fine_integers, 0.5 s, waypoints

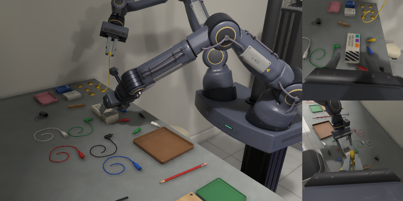R 536 -289 251, 43 55 -71, 90 -33 28, 12. L 585 -167 67, 12 -69 -71, -99 -16 -1, 76. Camera 907 757 553, -43 -80 -42, -88 47 2
53640,-28943,25114,-21643,-16934,-10880,1162,58453,-16700,6653,19225,-16354,7981,7632

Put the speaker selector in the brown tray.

53643,-28944,25114,-21652,-16945,-10896,28,58812,-19277,2482,19221,-16355,7982,7632
